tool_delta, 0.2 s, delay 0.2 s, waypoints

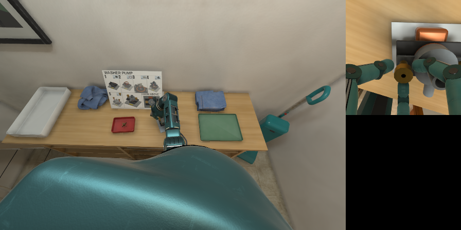R -86 785 424, 0 100 0, 99 0 -13, 32, tips 0 -25 151, 21 12 151, -21 12 151. Base. Camera 885, 0 87 50, 100 0 0

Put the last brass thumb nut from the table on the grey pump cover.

R500500492500500500501t500500500i501501501m500500500 B500500500
